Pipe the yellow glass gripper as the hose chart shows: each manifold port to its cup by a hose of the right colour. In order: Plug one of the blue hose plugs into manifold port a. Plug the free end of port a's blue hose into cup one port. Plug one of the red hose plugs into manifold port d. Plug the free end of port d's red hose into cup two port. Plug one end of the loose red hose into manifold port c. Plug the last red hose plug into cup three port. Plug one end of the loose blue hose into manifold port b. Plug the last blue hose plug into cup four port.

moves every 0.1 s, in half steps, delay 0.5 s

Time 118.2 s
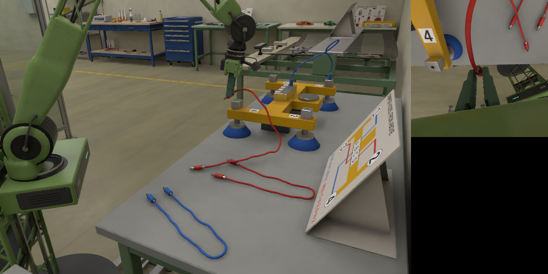C523 R521583531492600503475501403014e442445504

R569492586497488465500
R575492586499488466500
R576490582499488466500
R584492572499488466500
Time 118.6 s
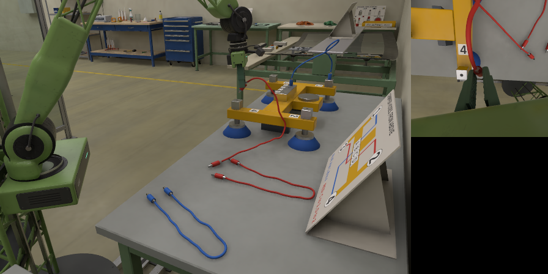C523 R536581546517598496481499402014e442447514

R593496562499488466500
R596506546497490470500
R596516536495492471500
R582534527497492478500
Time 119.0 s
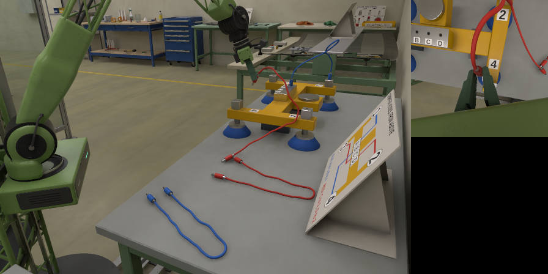C523 R552578564541591497489501401014e445452524

R559548519499494485500
R535544507
R516532501499498496500
R505516497
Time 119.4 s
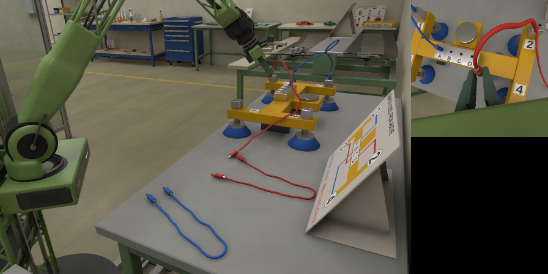C523 R572578577561579499498501400014e454461532

R501508498500500500500
R500502500
hold
hold
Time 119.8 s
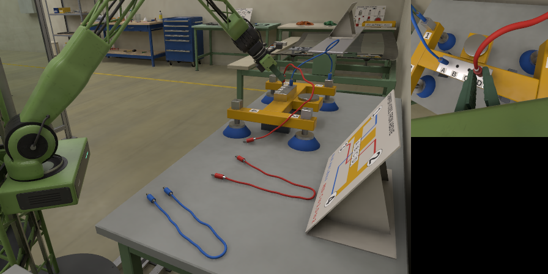C523 R583586581569573501501500400014e461468536

hold
hold
hold
hold
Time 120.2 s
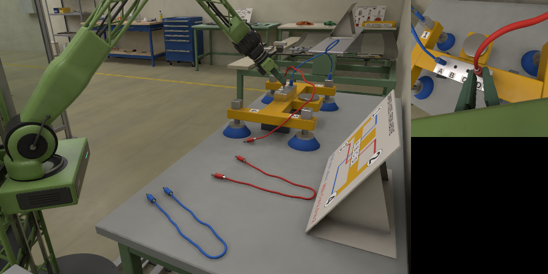C523 R583587581569572501502500400014e462469536

hold
hold
hold
hold
